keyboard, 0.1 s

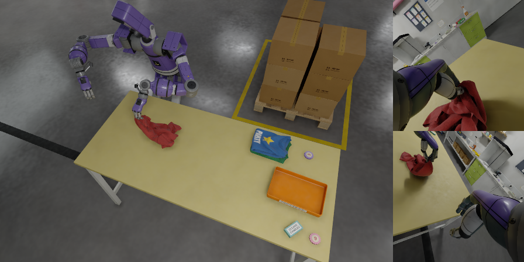R -783 1213 1244, -1 100 1, 36 1 -93, 44, tips 15 17 124, 21 76 126, 4 77 125, -12 77 122. L -452 1284 1091, -5 99 -10, 45 12 88, 0, tips 18 -42 123, 16 -58 126, 4 -54 125, -12 -49 122. Base. Camera 1432, -4 80 60, 100 5 0

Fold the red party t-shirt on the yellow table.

R> f1 w1 x1 L> a10 f9 w4
